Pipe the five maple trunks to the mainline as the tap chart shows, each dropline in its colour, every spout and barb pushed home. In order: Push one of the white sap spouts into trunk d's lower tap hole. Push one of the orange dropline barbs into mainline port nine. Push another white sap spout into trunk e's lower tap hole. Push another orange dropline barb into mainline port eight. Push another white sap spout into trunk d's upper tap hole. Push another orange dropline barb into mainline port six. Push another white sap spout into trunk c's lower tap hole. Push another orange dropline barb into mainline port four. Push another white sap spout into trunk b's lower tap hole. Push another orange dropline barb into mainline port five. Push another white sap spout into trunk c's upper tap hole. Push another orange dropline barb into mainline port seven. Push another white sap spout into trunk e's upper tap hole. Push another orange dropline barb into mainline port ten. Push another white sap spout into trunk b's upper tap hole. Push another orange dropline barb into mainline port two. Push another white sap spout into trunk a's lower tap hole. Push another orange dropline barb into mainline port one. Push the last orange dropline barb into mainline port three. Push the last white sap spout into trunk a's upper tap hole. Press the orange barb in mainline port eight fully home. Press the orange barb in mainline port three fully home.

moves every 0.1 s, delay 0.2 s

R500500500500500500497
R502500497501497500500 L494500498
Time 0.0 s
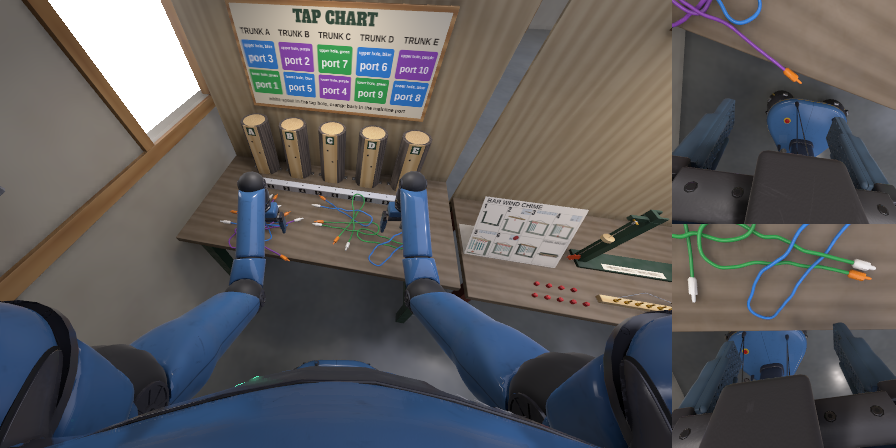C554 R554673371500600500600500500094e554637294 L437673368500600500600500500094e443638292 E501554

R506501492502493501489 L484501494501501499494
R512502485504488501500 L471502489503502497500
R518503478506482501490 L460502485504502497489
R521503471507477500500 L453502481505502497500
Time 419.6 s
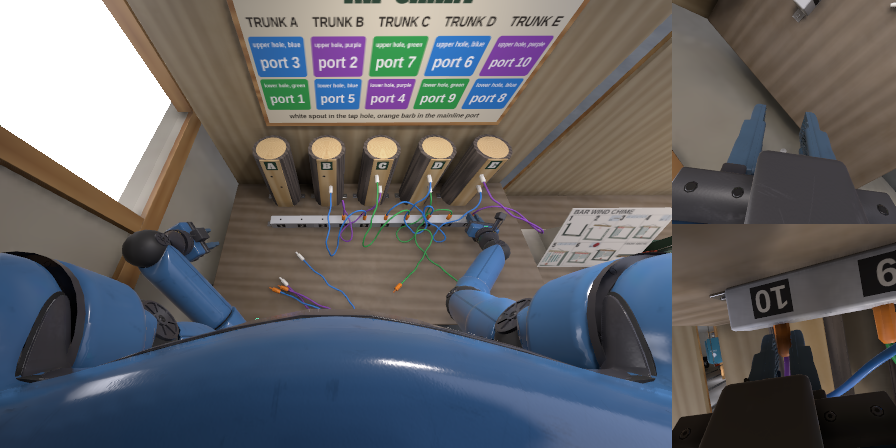C562 R641705370513549586401500515023e580643269 L404656317498587549554542427036e449650240 E500562

R498499495500500500503 L503502500500498499500
R497498485 L507506499499494497500
R496495475500500500503 L513510498498488495500
R494491468 L519515496497481493500
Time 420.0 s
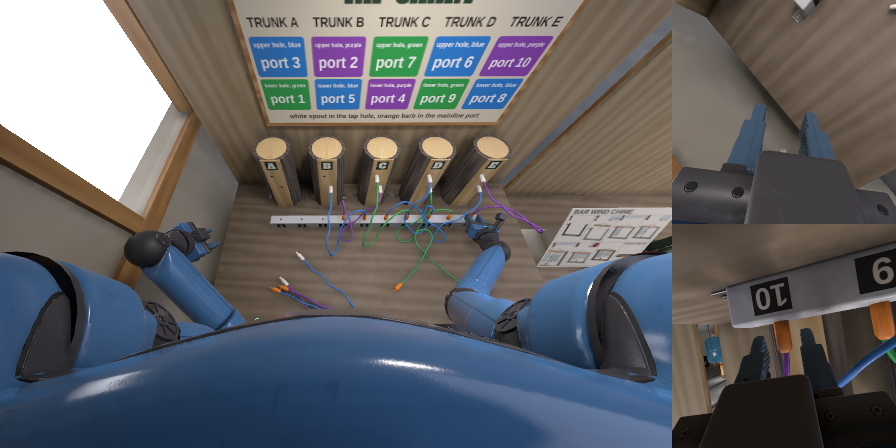C562 R641704368513549586401500514033e580644269 L404656317498587549556541428036e449650240 E500562

R494485462500500498500 L522518497496477492500
R494478456500498496500 L522519500497475492500
R495477456498494490500 L523520500498474492500
R498480462495489482500 L525521494498474493500
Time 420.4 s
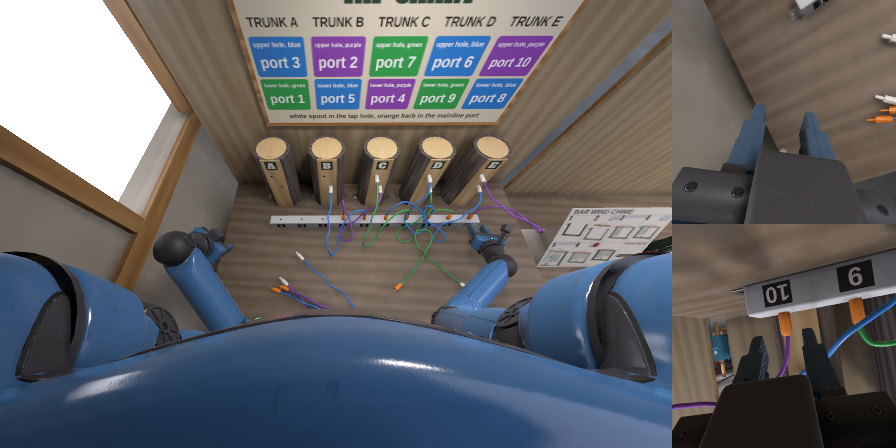C562 R639699353513549586401502514036e571648258 L413663317494590543579531447036e453650233 E500562

R500483468493486477500 L527520488498474494500
R502486472493485476500 L528520484500473494500
R502489474492485476500 L526519483501473495500
R501489474492485475500 L523518484502473496500
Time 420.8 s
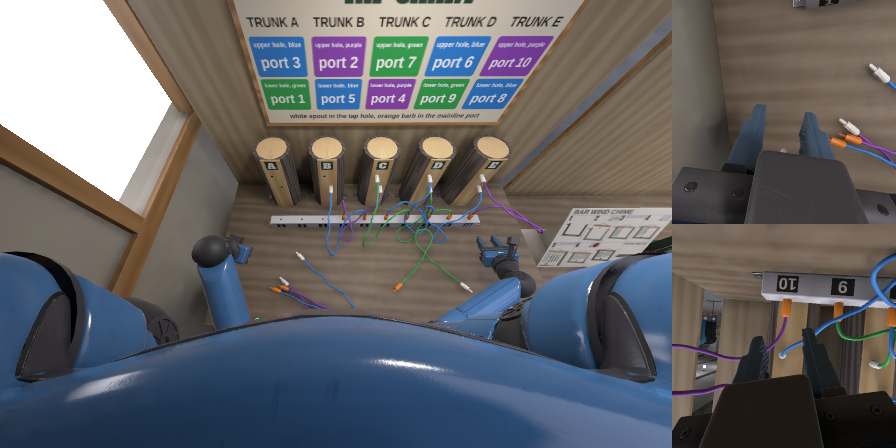C562 R638690336513552585405530497036e561650249 L424673314487592537596521482036e454648222 E500562

R499489475492484476500 L522518487503473497500
R499489477491484476500 L521518488504473497500
R499490479491484477500 L519517488506473497500
R500490480491484477500 L519517488507474497500
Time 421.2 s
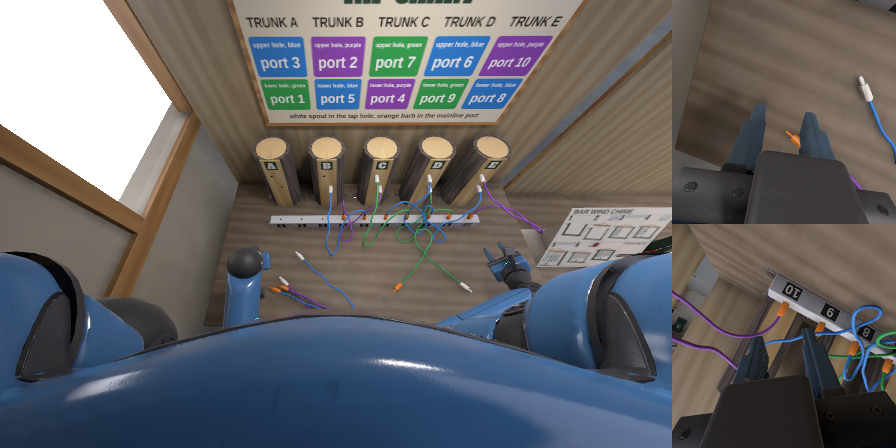C562 R638685325514556582426560471036e557650247 L435681308477591533596516523036e446644211 E500562

R501491481491484477500 L519518488509474497500
R500491483491483478500 L519519488510474497500
R500491484491482479500 L519524489509479497500
R500491485491482479500 L518531492506485498500
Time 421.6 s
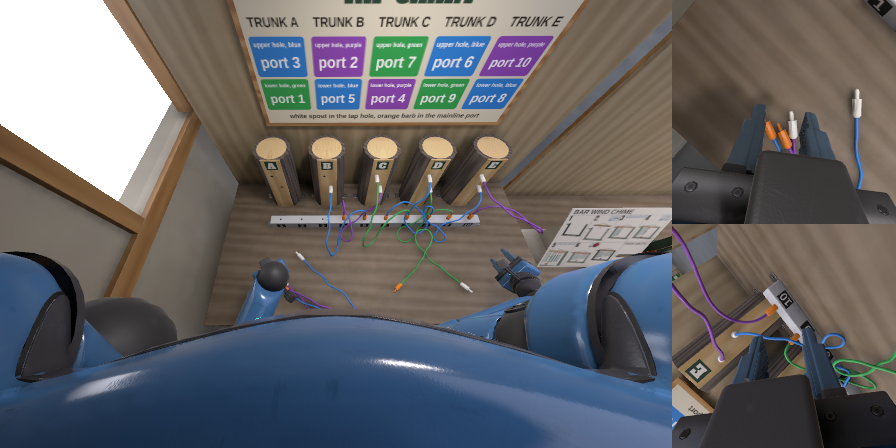C562 R639681316515562577461576448036e554650245 L443689302467588533579508560036e434643209 E500562

R501492486491482478500 L514530494504490499500
R501492487492482479500 L509522497502495499500
R501492487492482480500 L505514498
R501492487491481479500
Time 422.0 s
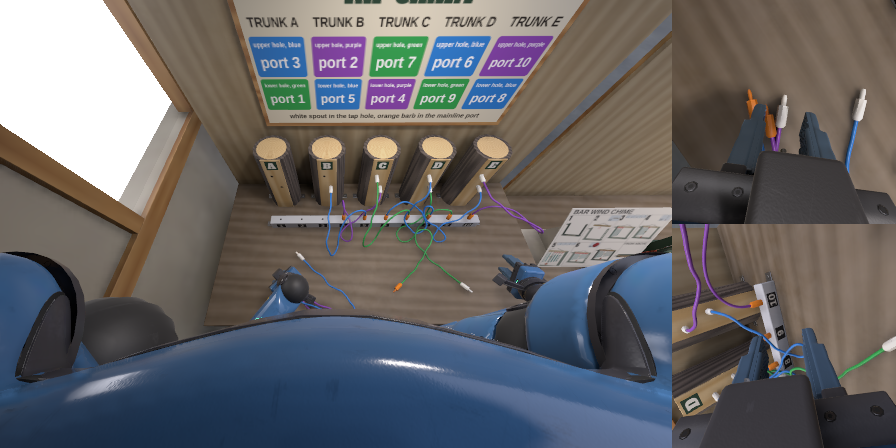C562 R639677309516566573503574433036e553650245 L450701299461586533565501576036e426643215 E500562

R501492487491481479500 L501500499
R501492487491481480500
R500492487490480481500
R500492487490480481500
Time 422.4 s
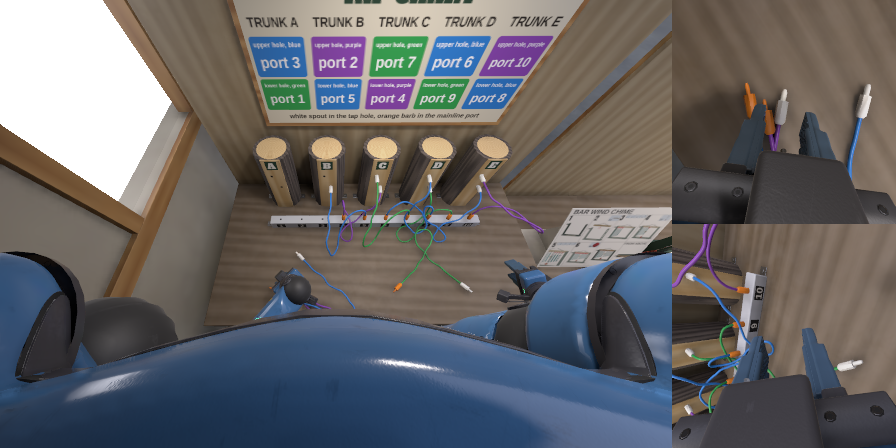C562 R639674304517570569545557431036e553650245 L451703299462586533565500576036e426644216 E500562

R500492486491480481500 L500500500
R499492486491479481500
R499492485490479481500
R499492485489479482500
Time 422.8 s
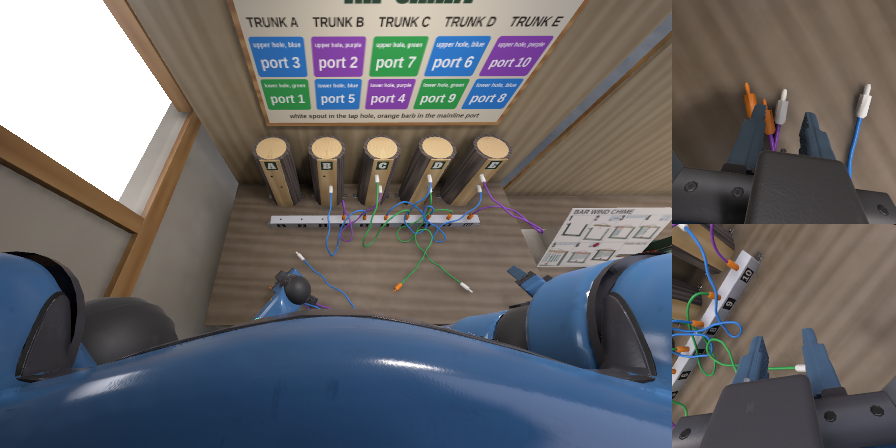C562 R639670298518574565578530444036e554650245 L451703299462586533565500576036e426644216 E500562

R499492486489479483500
R499492485490479483500
R498492485490478483500
R497492485489478483500
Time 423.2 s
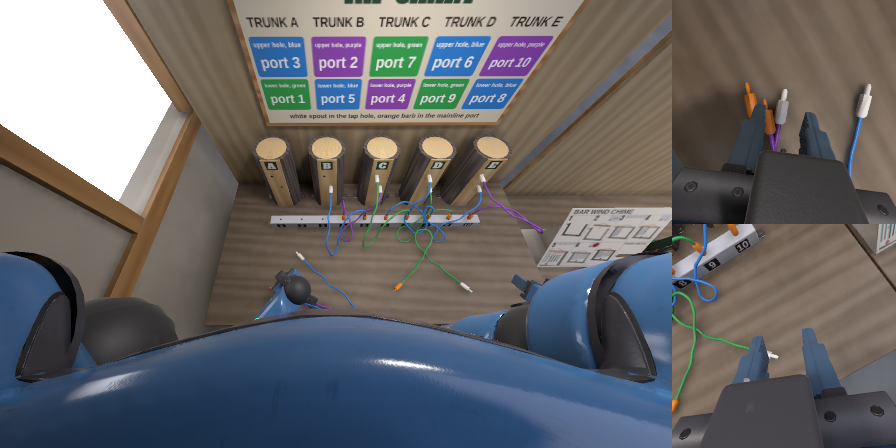C562 R639667291519579559596499471036e555650245 L451703299462586533565500576036e426644216 E500562

R497493485489479485500
R497493486490480487500
R498494488492484489500
R498496492495489493500
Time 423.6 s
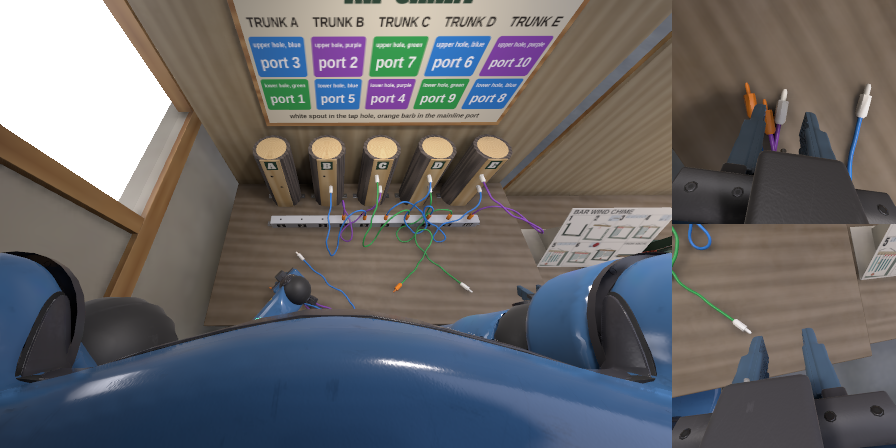C562 R638663284520582553596473505036e555650245 L451703299462586533565500576036e426644216 E500562

R499498496497494496500 L500500500
hold
hold
L491502503500500500485
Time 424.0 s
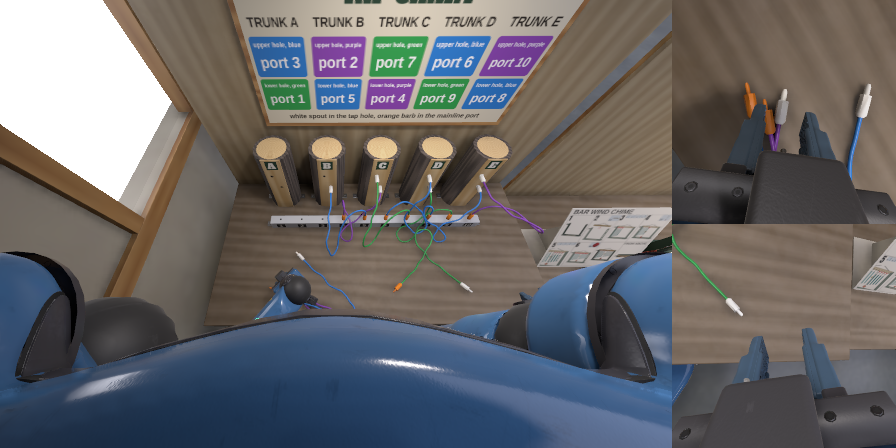C562 R637662281521584550591464521036e555650245 L451703299462586533565500576036e426644216 E500562

L481504506500500500464
L475508507
L474513508
L483519505
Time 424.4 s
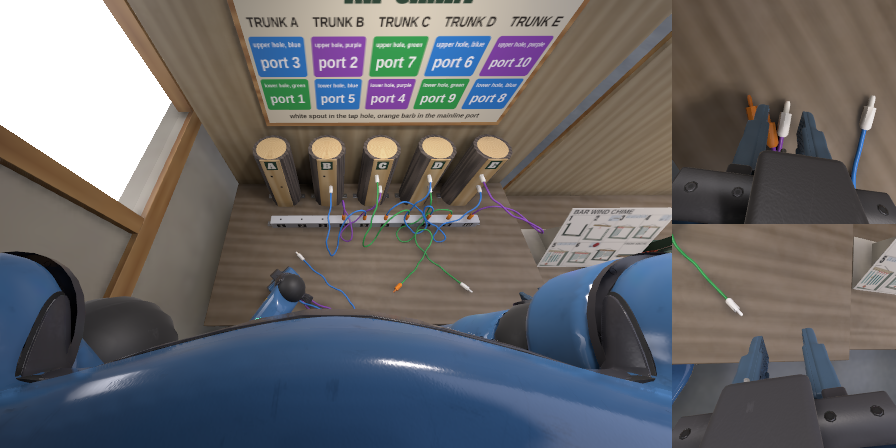C562 R637662281521584550591464521036e555650245 L446705300462587532565500576024e428643213 E500562

L494522502
L499522501
L500519501
L501512502
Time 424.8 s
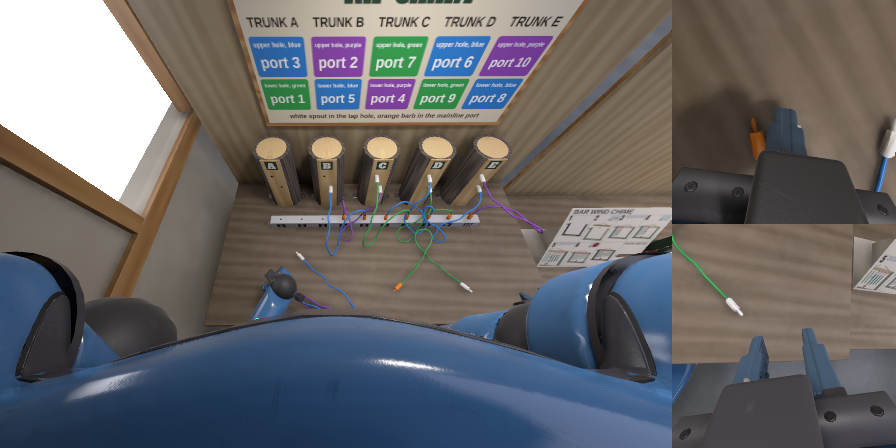C562 R637662281521584550591464521036e555650246 L440713302462587532565500576000e433643211 E500562

L504506503500500499500
L507503506
L509501510
L509499511
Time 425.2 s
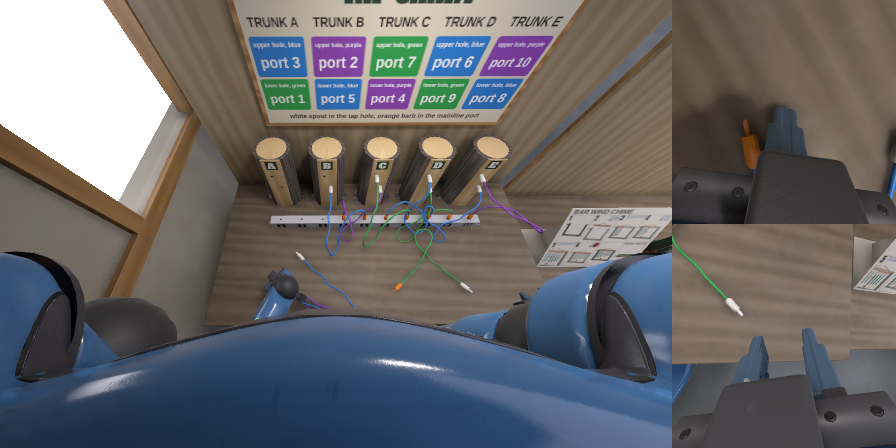C562 R637662281521584550591464521036e555650246 L441718303462587533565500576000e434644213 E500562

L509498511
L508494508
L506487505500500500510
L506480500500500500509
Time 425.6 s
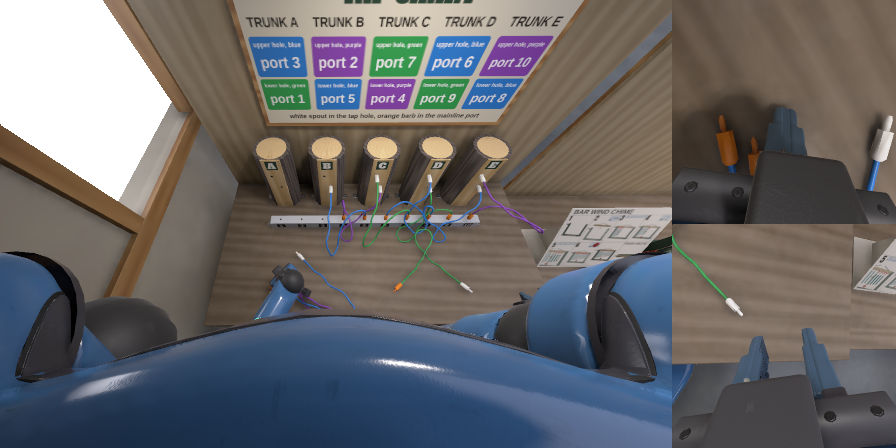C562 R637662281521584550591464521036e555650245 L445718308462587533565500576000e435646218 E500562

L510476495500500500527
L517477490
L521481489500500500536
L519486491
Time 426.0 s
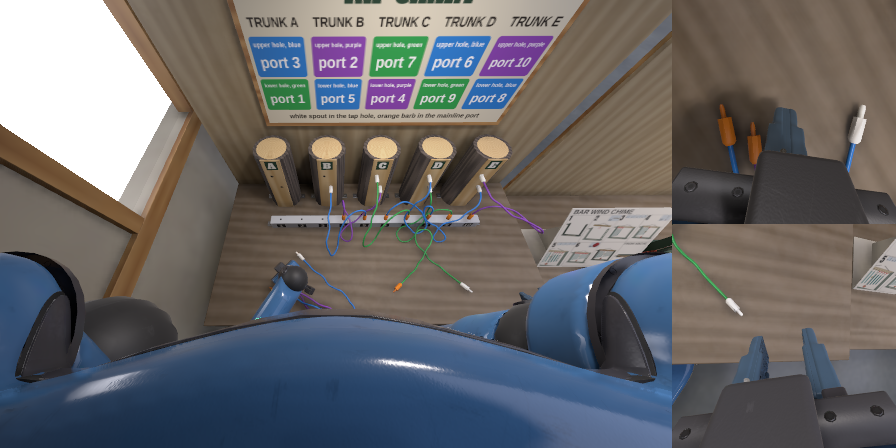C562 R637662281521584550591464521036e555650246 L449709307462587533565500576002e434646219 E500562

L514491494
L507496497
hold
hold
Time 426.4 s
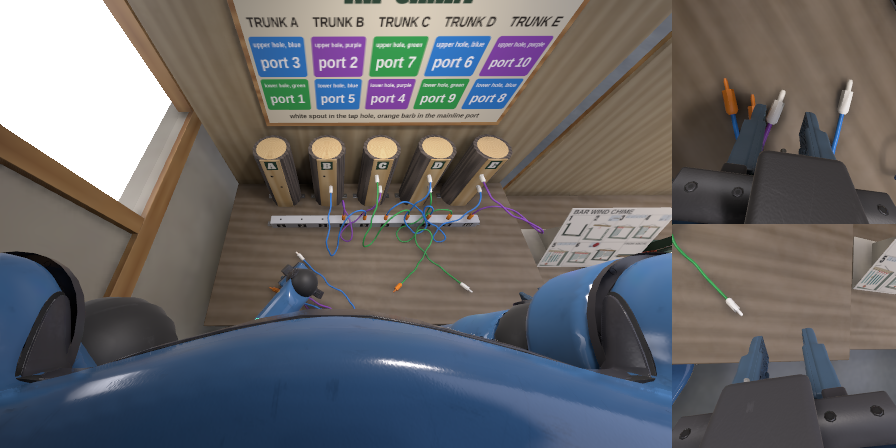C562 R637662281521584550591464521036e555650245 L456703304462587533565500576036e429646221 E500562

L499506501500504500496
L497512503501509501489
L494518504501513501500
L494521504501515501500
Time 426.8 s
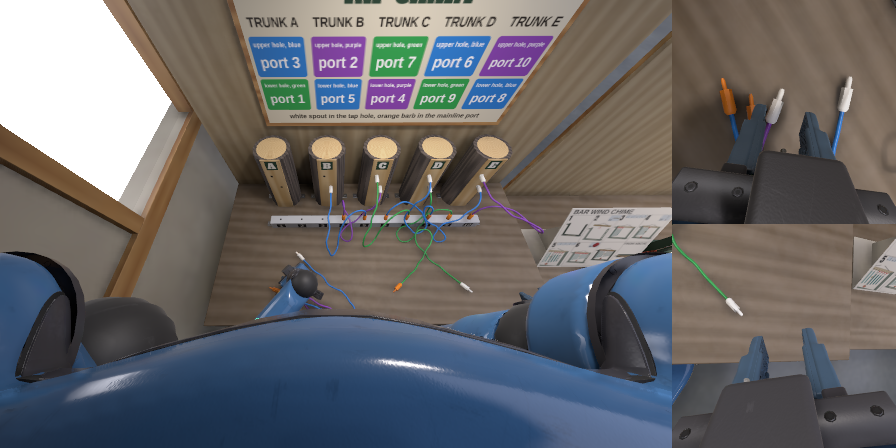C562 R637662281521584550591464521036e555650245 L456705304464587534568500573036e429646221 E500562

L496522502501511501500
L498519501
L500515500500502500500
L502511499
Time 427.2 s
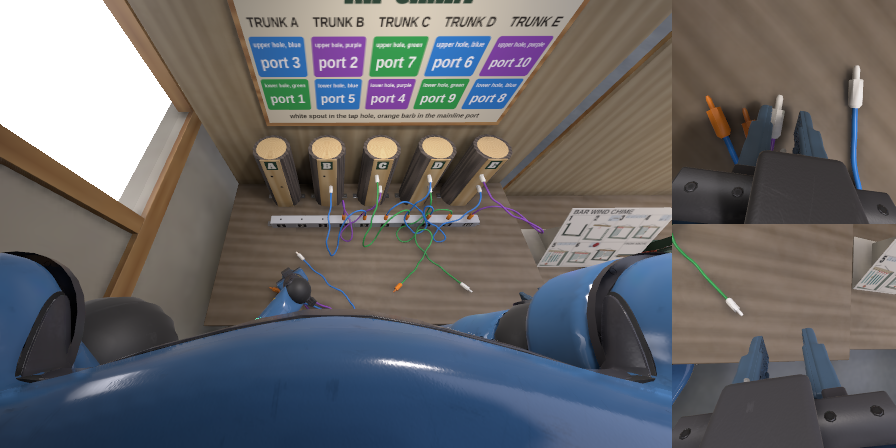C562 R638662281521584550591464521036e555650246 L454714305469585541580500560025e428645217 E500562

L503506495
L504501493500500500475
L501500493
L498500495
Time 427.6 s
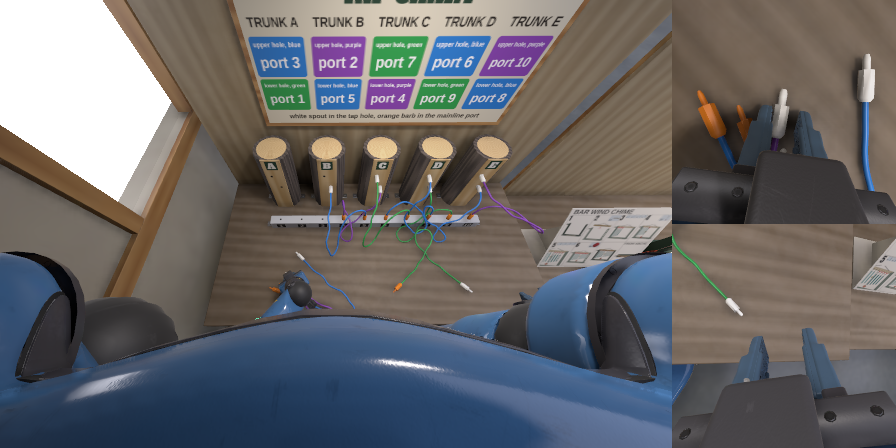C562 R637662281521584550591464521036e555650245 L455718304469585542581500559025e428645218 E500562

L497500497
hold
hold
hold
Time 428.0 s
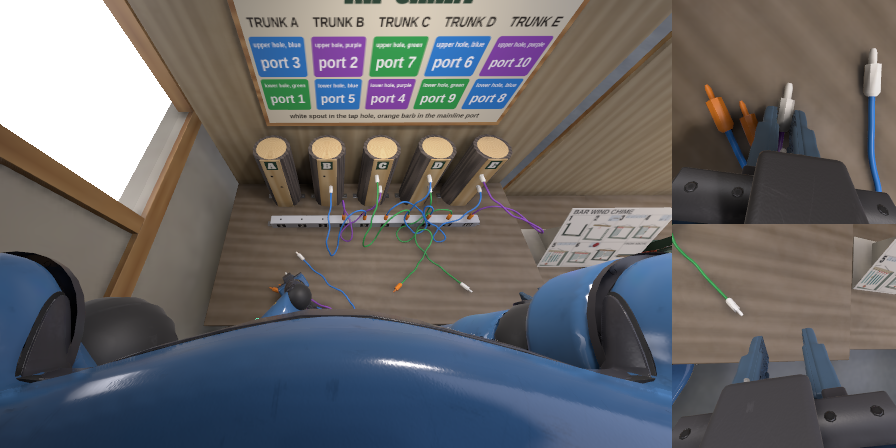C562 R637662281521584550591464521036e555650246 L454718302469585542581500559015e426644217 E500562

hold
hold
L500489500
L500481499499500500500
L501487494493503499500
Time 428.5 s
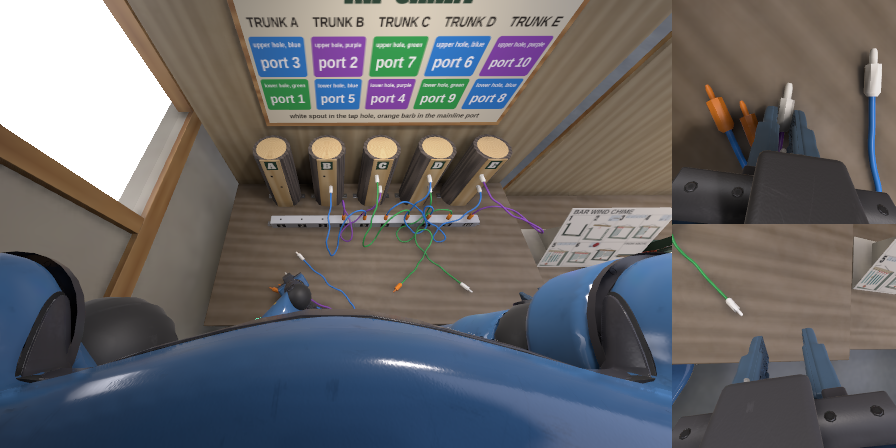C562 R637662281521584550591464521036e555650245 L454718302469585542581501559015e426644217 E500562

L502496488485507498500
L505498484480511496500
L508497482478514493500
L512495482479516490500
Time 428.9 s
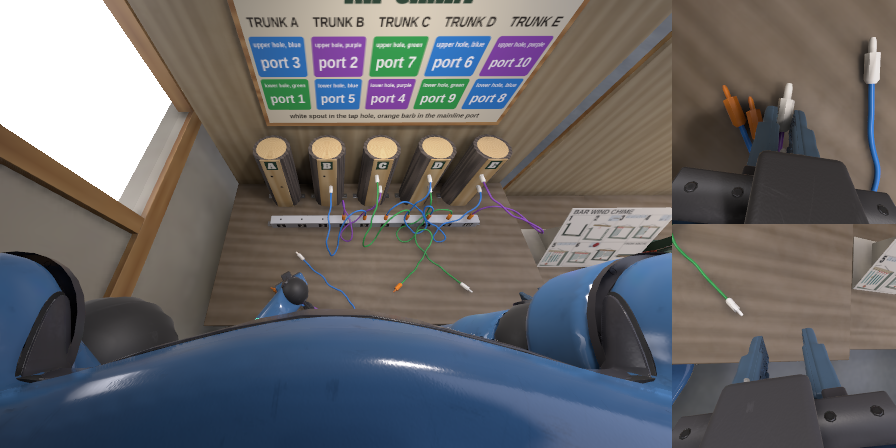C562 R637662281521584550591464521036e555650245 L455713299474592530585507553015e427644215 E500562

L514493484481518488500
L516491488484519485500
L518490491487519483500
L519489494490519482500
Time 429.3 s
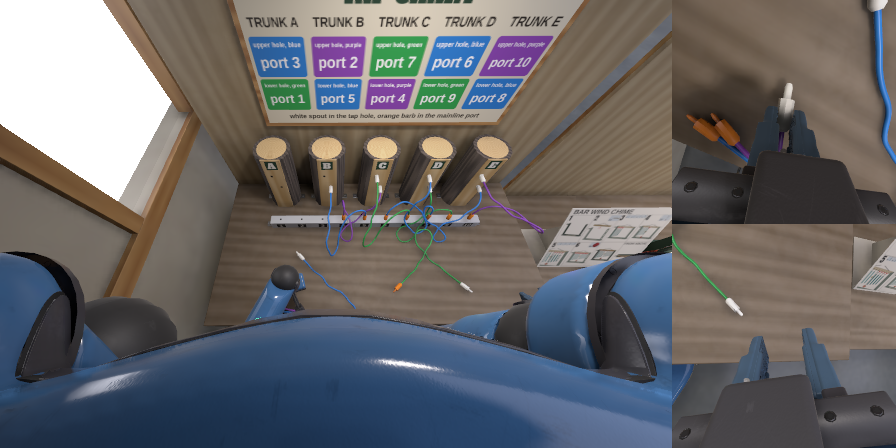C562 R637662281521584550591464521036e555650245 L461711291494600506596504527015e434645214 E500562

L520489496493519480500
L519490499497519479500
L518489502500518478500
L517489505503517477500
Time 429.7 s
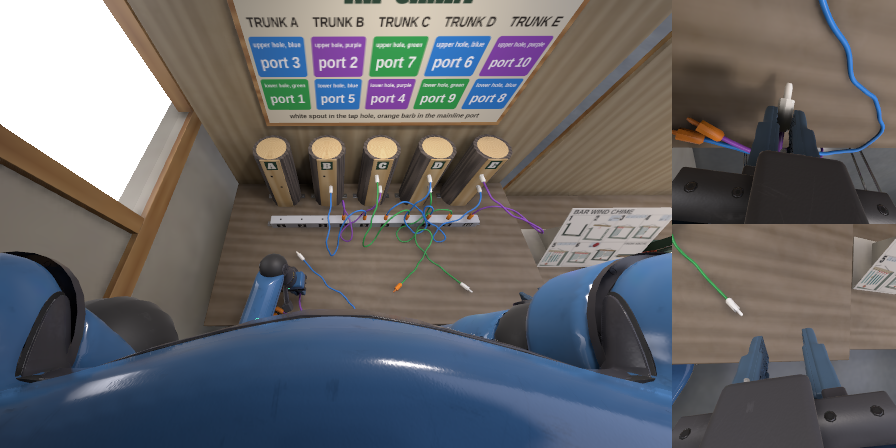C562 R637662281521584550591464521036e555650245 L469706289523597491597477499015e441646215 E500562

L516489507506517477500
L514488510509516478500
L512488511512515478500
L509488513515514478500
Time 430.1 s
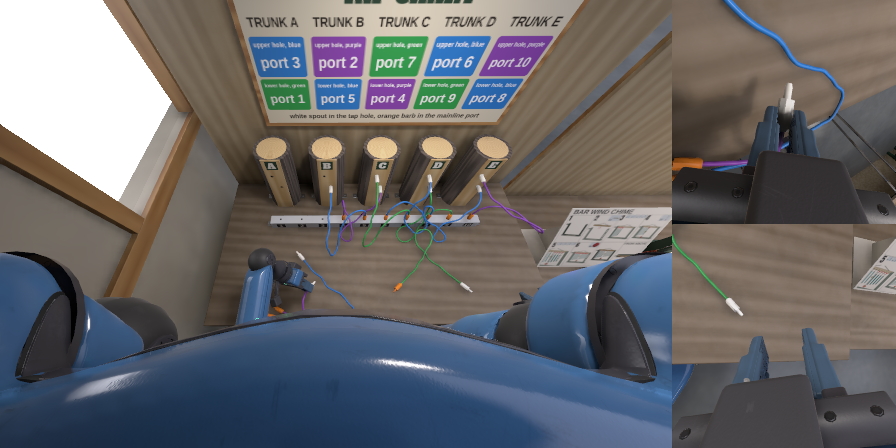C562 R637662281521584550591464521036e555650245 L476702291548587488583450476015e446647219 E500562

L507488514517513479500
L504488515519511480500
L501486516521510480500
L500479516523509481500
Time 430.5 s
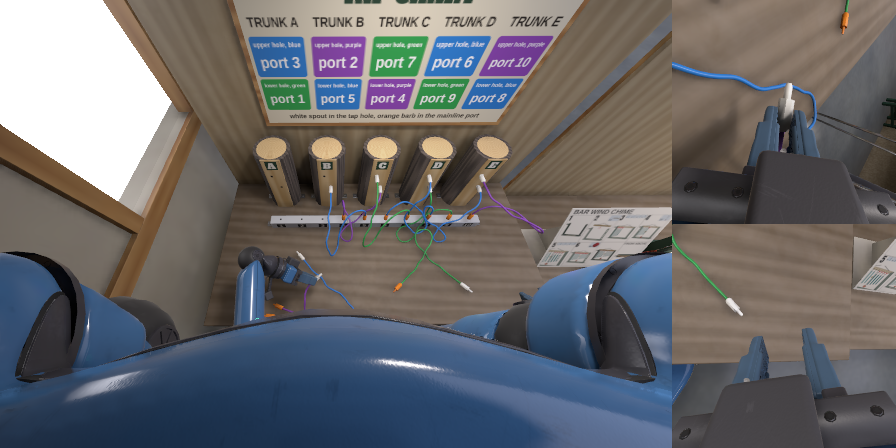C562 R637662281521584550591464521036e555650245 L480696298574566493552436443015e450648223 E500562

L500471517524508482500
L501463519524507483500
L503456520523506484500
L508452520521506484500
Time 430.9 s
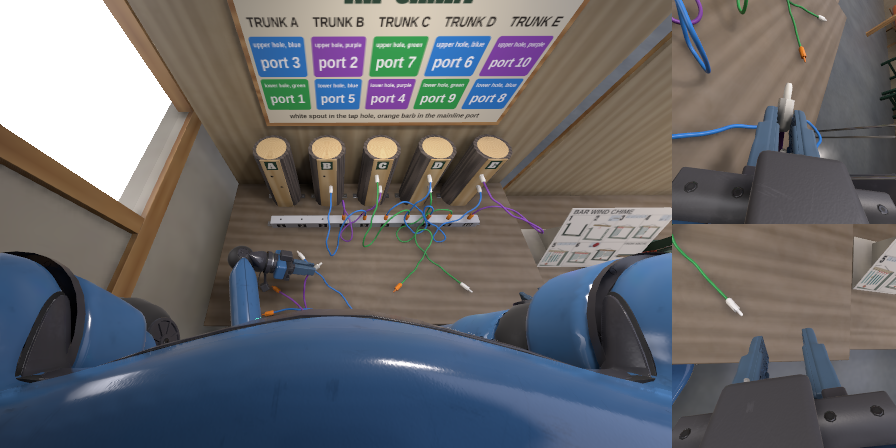C562 R637662281521584550591464521036e555650245 L480685305590544502526451417015e451649228 E500562

L511451520518506485500
L512450520516505486500
L513450519516504487500
L512449517514503488500
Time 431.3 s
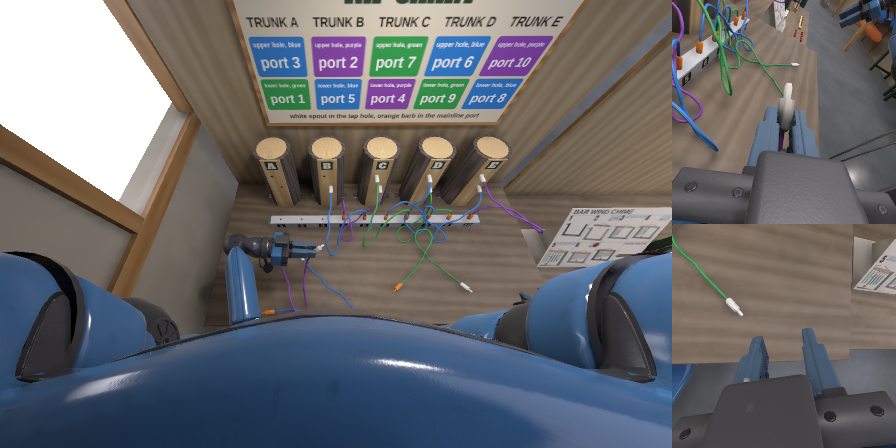C562 R637662281521584550591464521036e555650245 L484664314597522504510475404015e449650234 E500562

L509448515512502490500
L507448512509501492500
L506448508507500493500
L504447505505500495500
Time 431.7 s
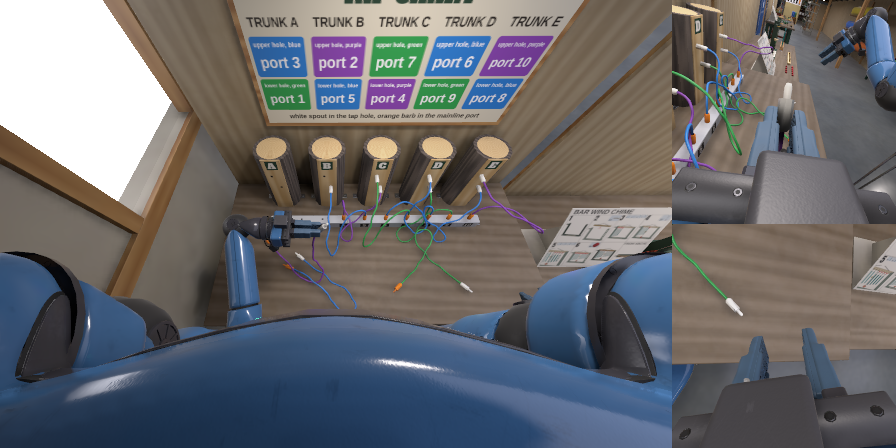C562 R637662281521584550591464521036e555650245 L488641322600506503503494400015e447650242 E500562

L501447503
L500447501501500499500
L500448500
L500448500
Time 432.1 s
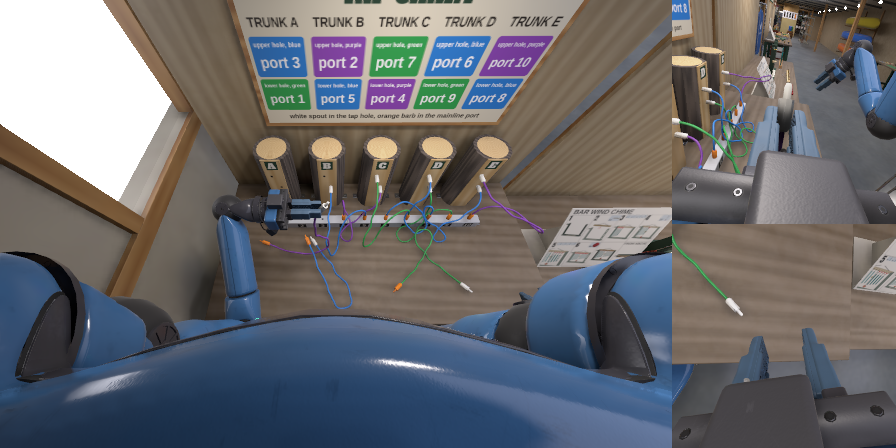C562 R637662281521584550591464521036e555650245 L489618324600501502502500400015e445650249 E500562

L500448500
L500448500
L500448500
L499447500
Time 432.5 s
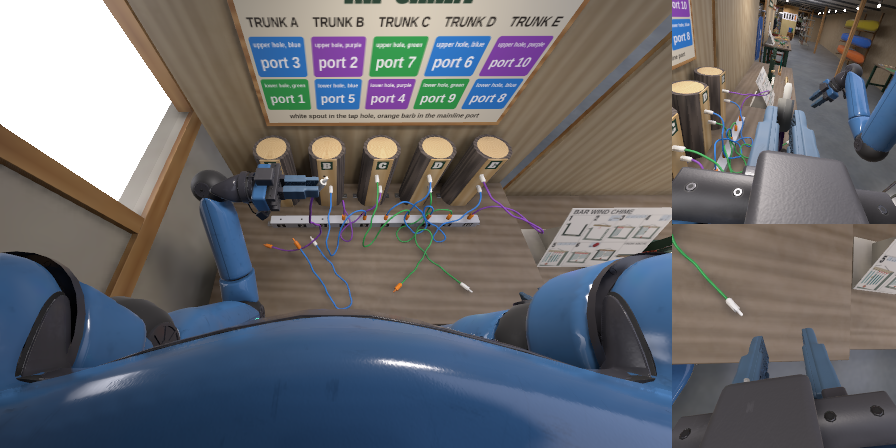C562 R637662281521584550591464521036e555650245 L490595324600500503503500400015e443649262 E500562

L499447500
L500448500
L500448499
L500448499
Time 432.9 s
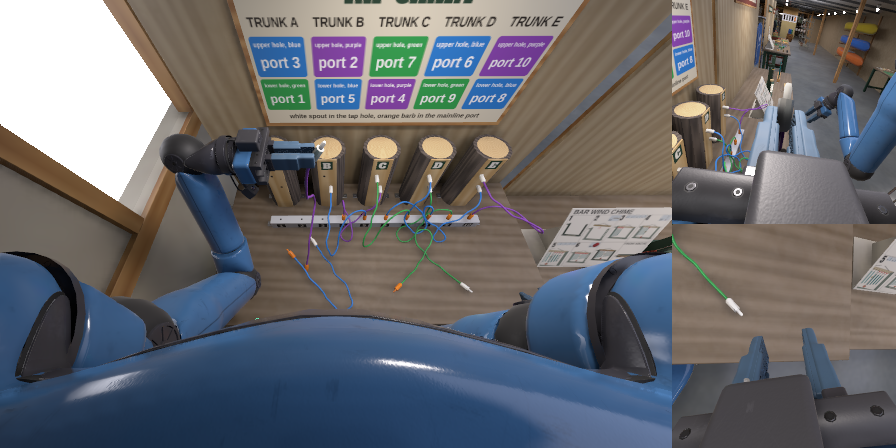C562 R637662281521584550591464521036e555650245 L489572324600500502502500400015e439642281 E500562

L500448500
L500451500
L500455500
L500467500
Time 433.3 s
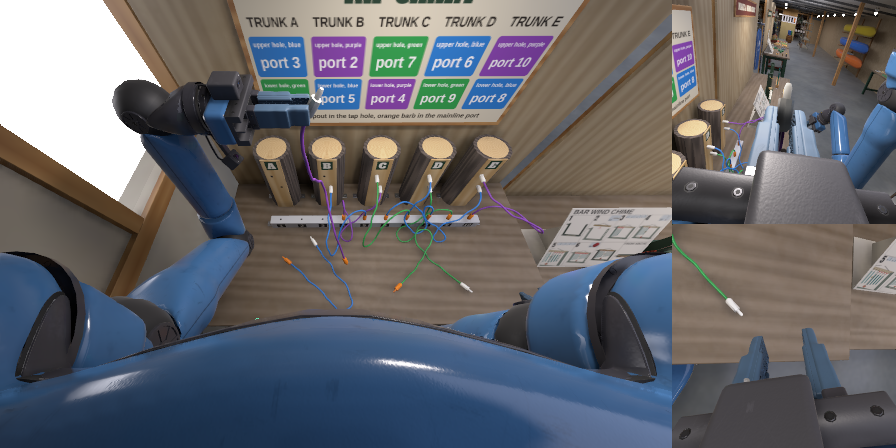C562 R637662281521584550591464521036e555650245 L489549323600500502502501400015e435629301 E500562

L500479499
L500489499
hold
hold
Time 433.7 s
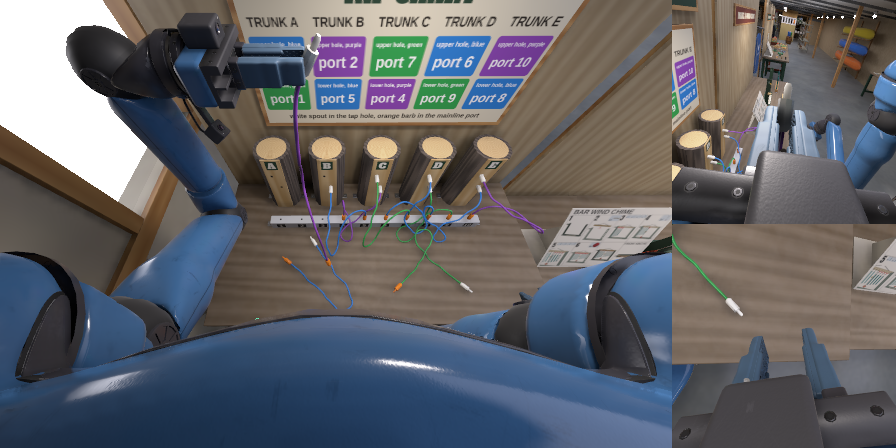C562 R637662281521584550591464521036e555650245 L489536323600500502502500400015e432616313 E500562

hold
hold
hold
hold
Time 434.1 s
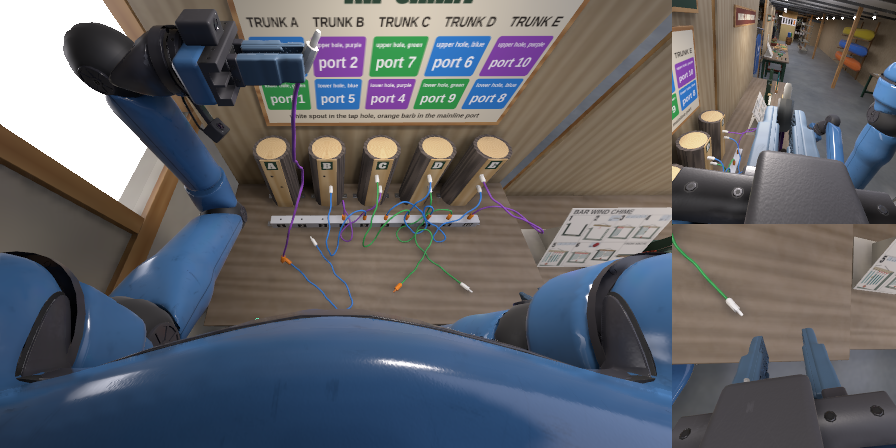C562 R637662281521584550591464521036e555650245 L489536323600500502502500400015e432615314 E500562

hold
hold
hold
hold
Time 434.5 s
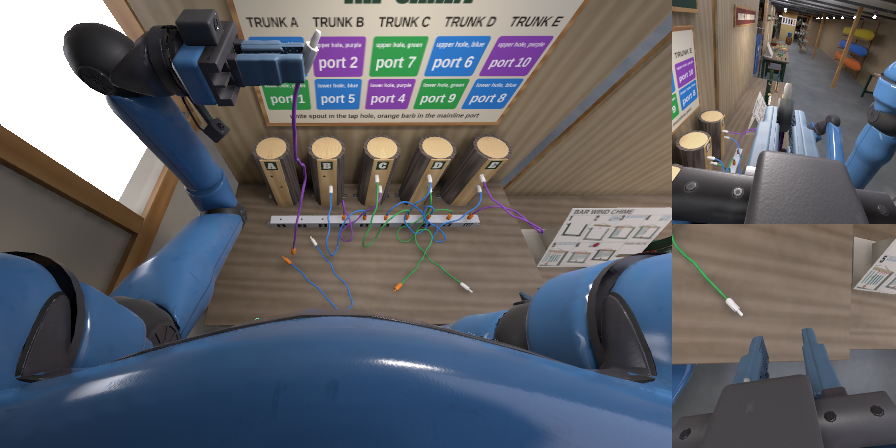C562 R637662281521584550591464521036e555650245 L489536323600500502502500400015e432616314 E500562

hold
hold
hold
hold
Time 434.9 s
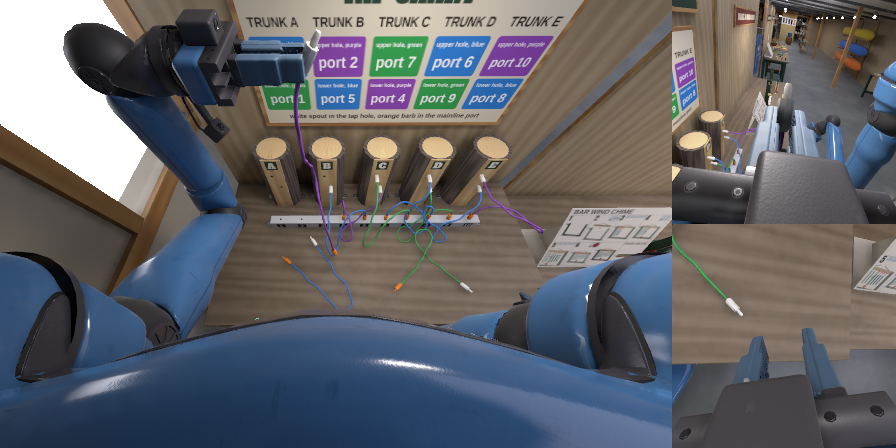C562 R637662281521584550591464521036e555650245 L489536323600500502502500400015e432616314 E500562

hold
hold
hold
hold
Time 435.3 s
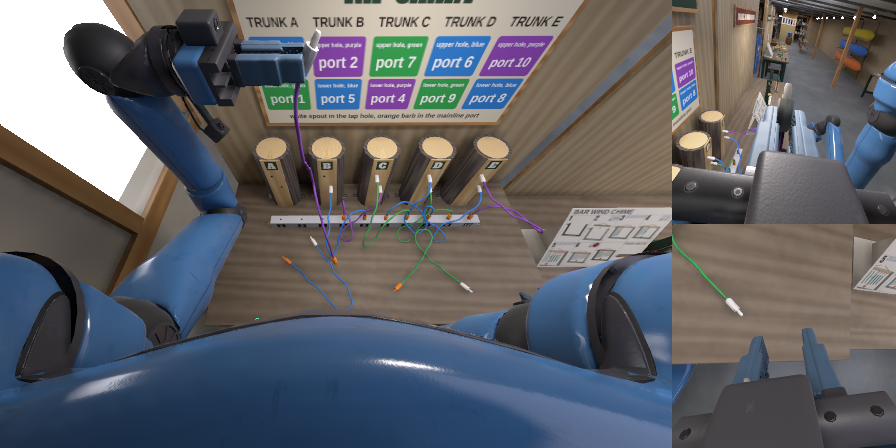C562 R637662281521584550591464521036e555650245 L489536323600500502502500400015e432616314 E500562

hold
hold
hold
hold
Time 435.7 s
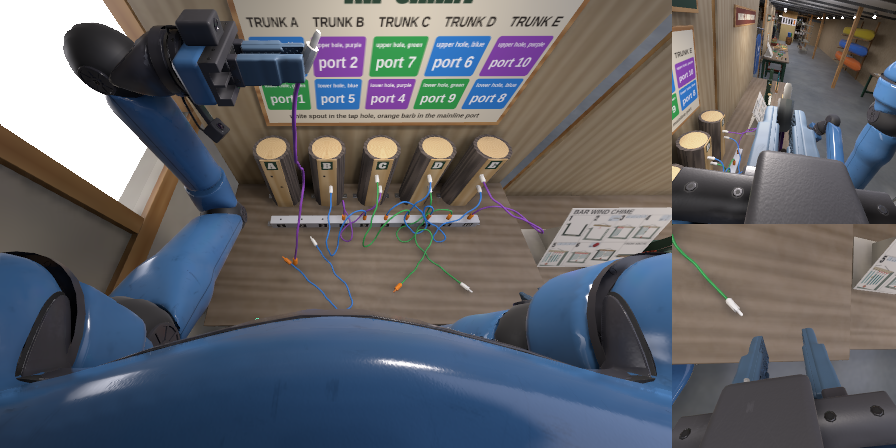C562 R637662281521584550591464521036e555650245 L489536323600500502502500400015e432616314 E500562

hold
hold
hold
hold
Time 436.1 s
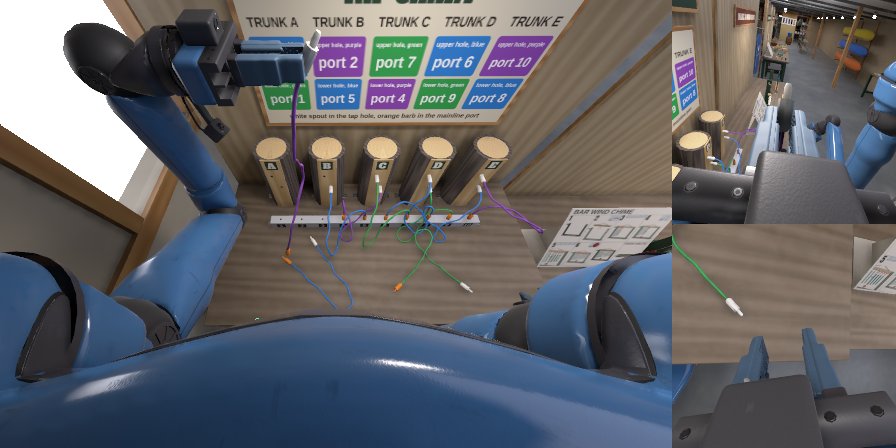C562 R637662281521584550591464521036e555650245 L489536323600500502502500400015e432616314 E500562

hold
hold
hold
hold
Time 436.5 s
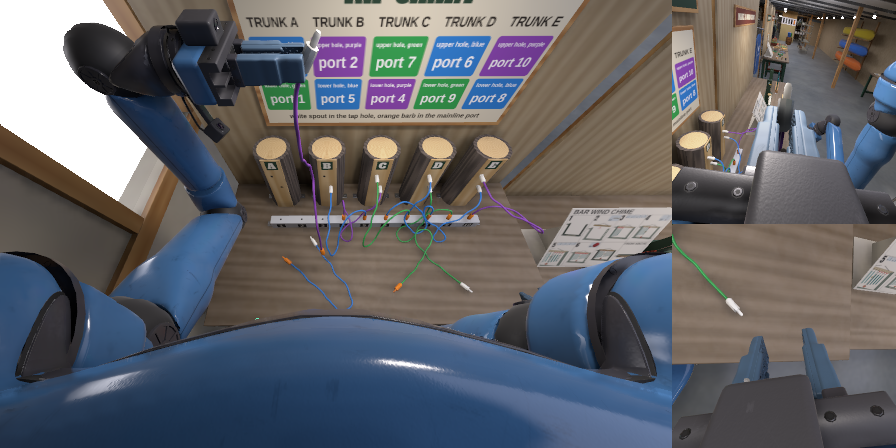C562 R637662281521584550591464521036e555650245 L489536323600500502502500400015e432616314 E500562

hold
hold
hold
hold
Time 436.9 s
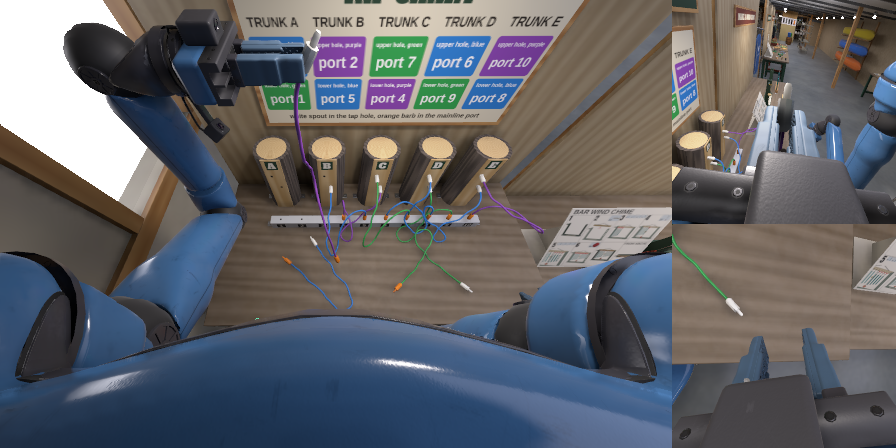C562 R637662281521584550591464521036e555650245 L489536323600500502502500400015e432616314 E500562

hold
hold
hold
hold
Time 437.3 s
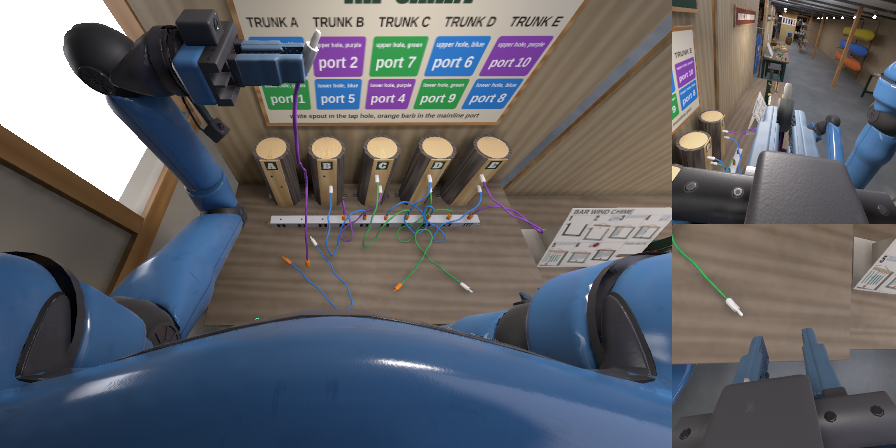C562 R637662281521584550591464521036e555650245 L489536323600500502502500400015e432616314 E500562

hold
hold
hold
hold
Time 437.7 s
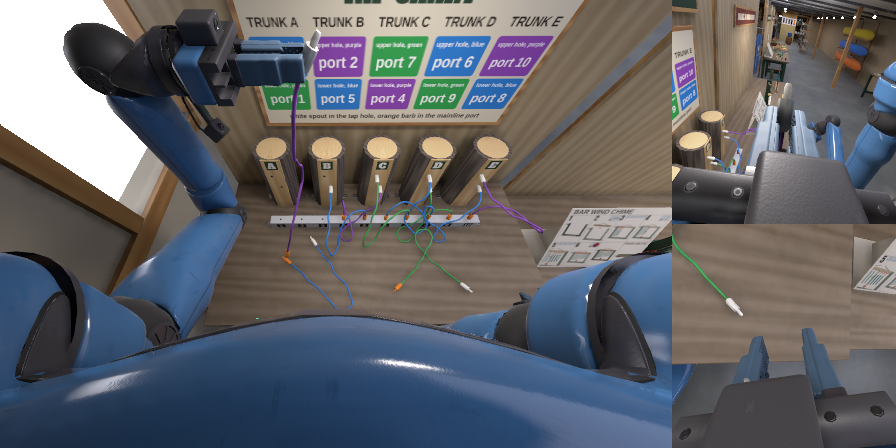C562 R637662281521584550591464521036e555650245 L489536323600500502502500400015e432616314 E500562

hold
hold
hold
hold
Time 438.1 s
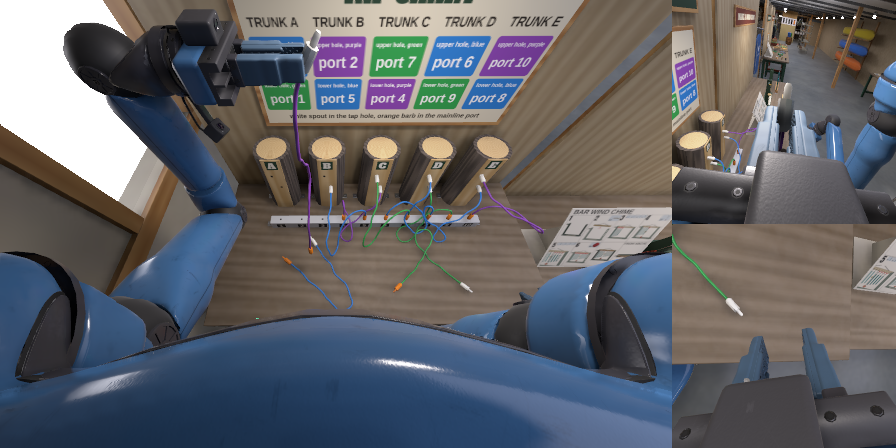C562 R637662281521584550591464521036e555650245 L489536323600500502502500400015e432616314 E500562

hold
hold
hold
hold
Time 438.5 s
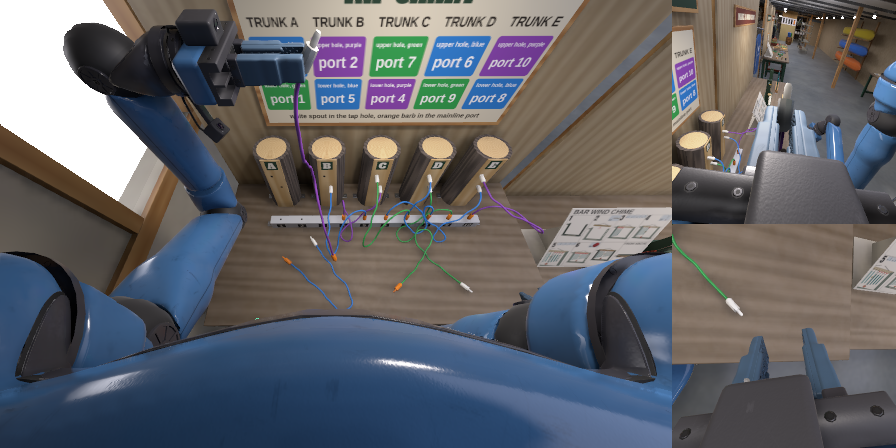C562 R637662281521584550591464521036e555650245 L489536323600500502502500400015e432616314 E500562

hold
hold
B499500501
B489500501
